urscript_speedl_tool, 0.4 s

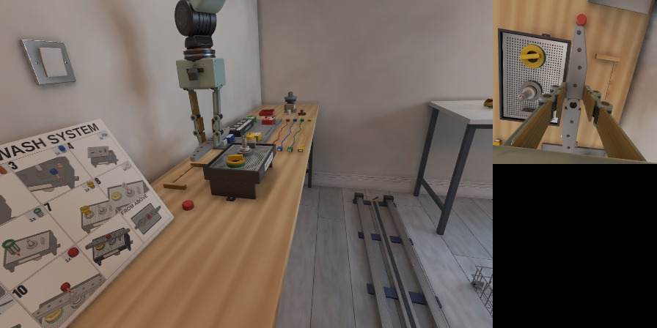R -137 218 755, -2 100 1, -96 -2 29, 39. Base. Camera 1162, -3 39 92, 100 7 0

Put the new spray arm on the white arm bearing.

speedl(in_tool([0.008, -0.188, -0.123, 0.01, -0.01, 0.11]), a=5)
rq_move(207)
set_base([0.000, 0.000, 0.000])
